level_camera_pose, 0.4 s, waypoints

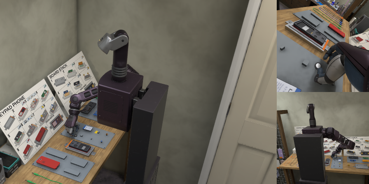R -261 1209 1423, 17 98 -6, -34 0 -94, 16, tips 14 20 90, 14 59 91, 5 37 62, -8 34 56, -18 33 50. Base. Camera 2077, 5 53 85, 100 -9 0
R435802606517598494466500406016t500500500i500500500m500500500r500500500l500500500 B500500500

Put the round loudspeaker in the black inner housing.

R436806606517598494466500406016l500500499
